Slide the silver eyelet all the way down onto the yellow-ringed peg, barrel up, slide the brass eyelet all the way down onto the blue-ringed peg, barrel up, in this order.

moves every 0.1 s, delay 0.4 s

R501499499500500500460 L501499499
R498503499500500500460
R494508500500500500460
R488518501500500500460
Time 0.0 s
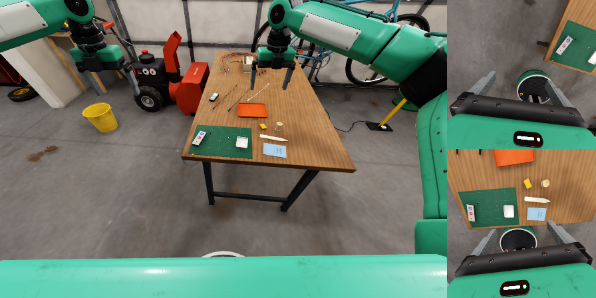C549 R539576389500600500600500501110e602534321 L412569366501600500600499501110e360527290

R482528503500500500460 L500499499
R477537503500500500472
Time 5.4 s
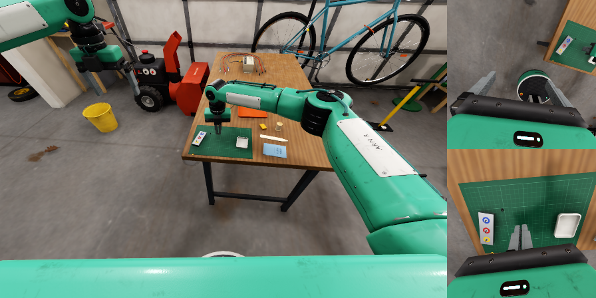C549 R488634390500600500600500501003e564564333 L412570366501600500600499501110e360528290

R480504493
R492505496
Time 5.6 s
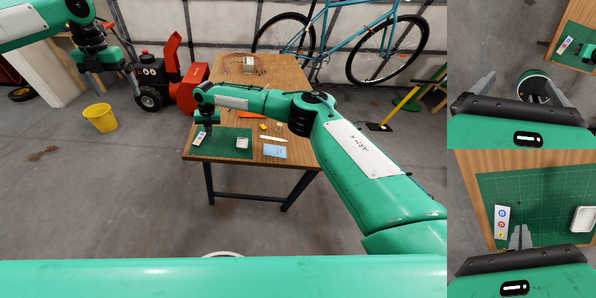C549 R478635387500600500600500501003e555564333 L412570366501600500600499501110e361528290

R498503499
R501502499
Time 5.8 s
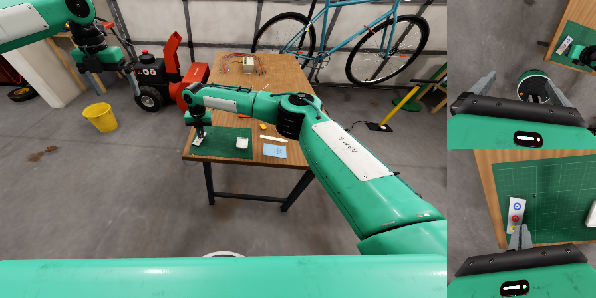C549 R469635384500600500600500501003e547565332 L413570366501600500600499501110e361528290

hold
R501500499
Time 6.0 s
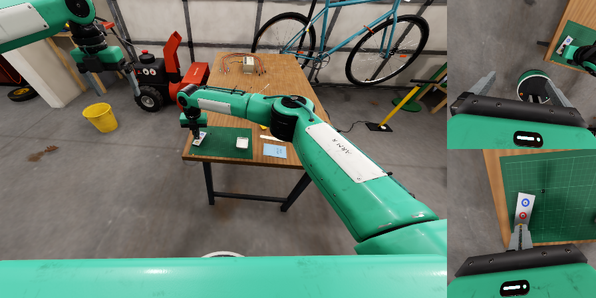C549 R465636383500600500600500501003e543567331 L413570366501600500600499501110e361528290

hold
hold
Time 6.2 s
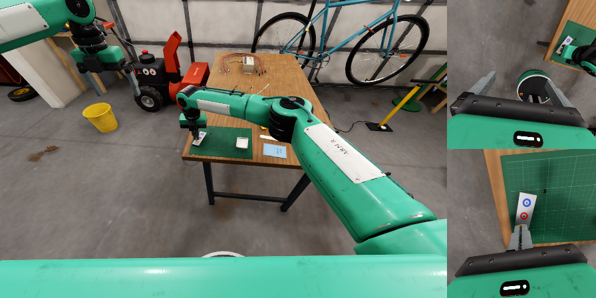C549 R465637383500600500600500501003e542567331 L413570366501600500600499501110e361528290

hold
hold
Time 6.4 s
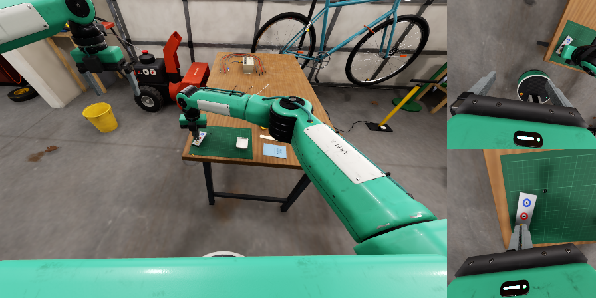C549 R465637383500600500600500501003e542567331 L413570366501600500600499501110e361528290

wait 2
R501500498
R501501498
R501502498
R501502499
hold
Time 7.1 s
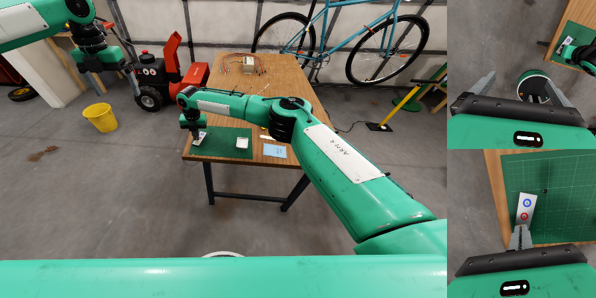C549 R465637383500600500600500501003e542568331 L413570366501600500600499501110e361528290

hold
hold
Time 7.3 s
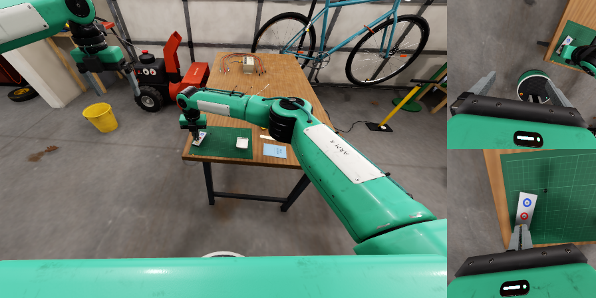C549 R465638383500600500600500501003e542568331 L413570366501600500600499501110e361528290

R501500499
hold
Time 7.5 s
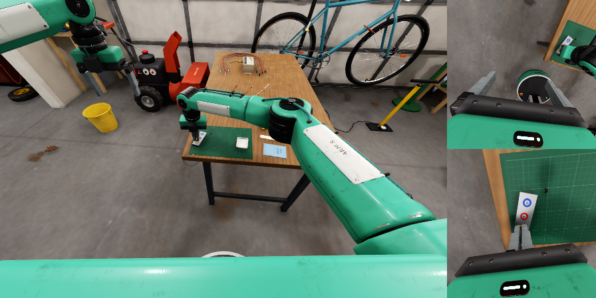C549 R465638383500600500600500501003e542568331 L413570366501600500600499501110e361528290

R501501499e497499499
R501501499
R501502498
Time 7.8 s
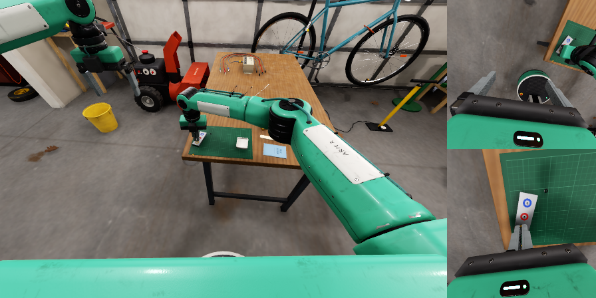C549 R465639383500600500600500501003e541568331 L413570366501600500600499501110e361528290

R501503499
R502504499
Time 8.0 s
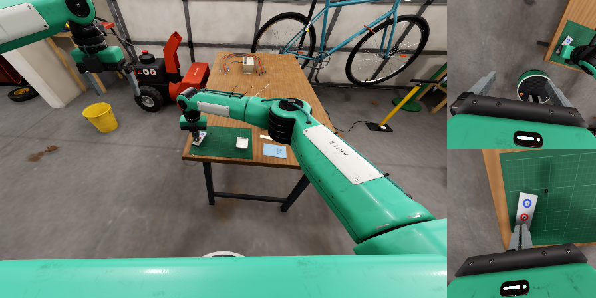C549 R465639383500600500600500501003e541568331 L413570366501600500600499501110e361528290

R501503499
hold
